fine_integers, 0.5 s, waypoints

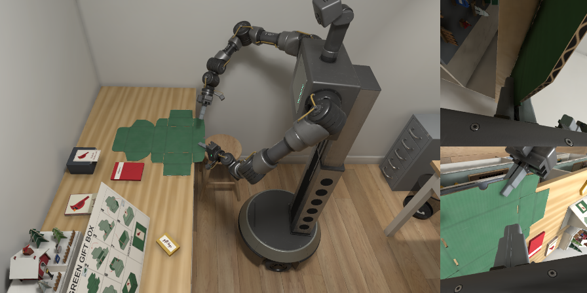R 568 -134 943, 16 65 -75, -33 75 58, 0. L 558 -53 811, 79 -60 -13, 18 3 98, 3. Base. Camera 399 1097 1976, 3 -70 -71, -99 -10 5
56752,-13422,94300,-3791,26823,9597,0,55758,-5338,81050,15000,8764,5895,264,0,0,0

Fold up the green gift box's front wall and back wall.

56732,-13469,94302,-3794,26812,9591,427,50865,-5492,82752,15960,11762,2635,0,-6,0,5
